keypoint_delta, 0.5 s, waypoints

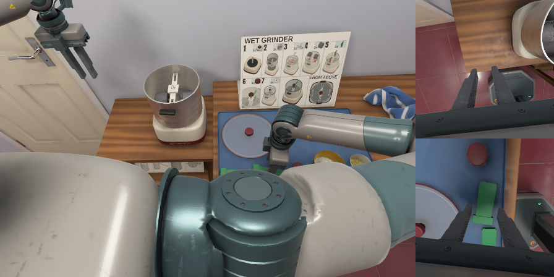R 178 706 337, 0 100 0, -19 0 -98, 54. L -449 482 603, 0 100 0, 100 0 -1, 30. Base. Camera 767, -5 83 55, 100 6 0

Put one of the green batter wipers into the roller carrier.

R502544499501501500500501500 L500500500 B500500500
